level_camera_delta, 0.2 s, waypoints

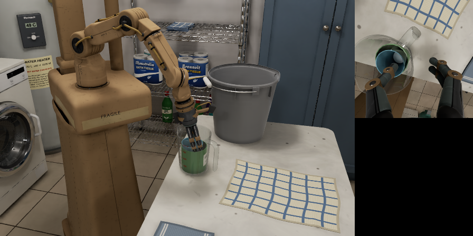R 55 548 933, 26 97 2, 7 0 -100, 60, tips 0 -38 122, 10 36 124, -10 36 123. Camera 693, 0 44 90, 100 1 0

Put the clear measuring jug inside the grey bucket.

R500503500500500500493t500503500i500495500m500495500
